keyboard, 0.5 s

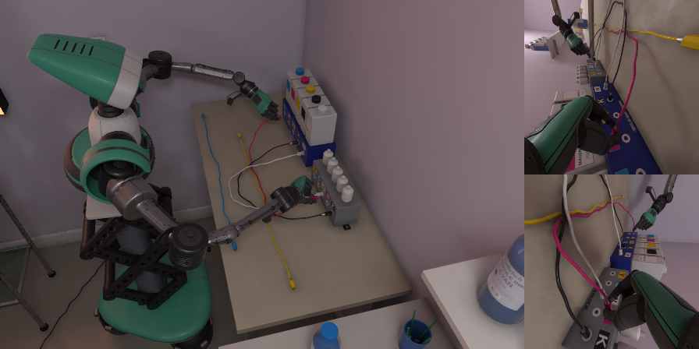R 167 1051 955, 74 65 18, -23 0 97, 3, tips 15 34 124, 16 59 126, 7 45 63, -10 43 57, -22 42 51. L 54 1052 1428, 72 67 17, -23 0 97, 3, tips 15 -34 124, 16 -59 126, 6 -45 63, -10 -43 57, -22 -42 51. Base. Camera 1138, 0 70 71, 100 1 0

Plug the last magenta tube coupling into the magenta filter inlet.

R> d6 f24 w1 j1 x3 thumb 1 4 -1 index 1 -3 -1 middle 0 0 -1 ring 0 0 -1 L> d6 f22 w1 j2 x2 thumb 0 -4 -1 index 1 4 -2 ring 0 0 -1
